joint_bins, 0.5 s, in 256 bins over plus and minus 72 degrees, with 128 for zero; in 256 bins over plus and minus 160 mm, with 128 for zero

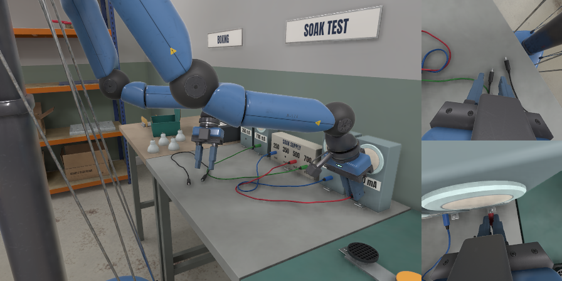R joints 20 23 58 10 -57 -23, 629 -386 48, 43 -1 -90, -2 -100 0, 10. L joints -26 9 78 24 -95 -108, 379 -31 46, -30 -30 -90, -71 71 0, 35. Torso joints 770. Base. Camera 11 -802 392, 43 85 -29, 89 -46 -2

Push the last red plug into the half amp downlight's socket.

127 133 119 128 133 128 0 128 128 127 128 128 128 95 128 128 128 128
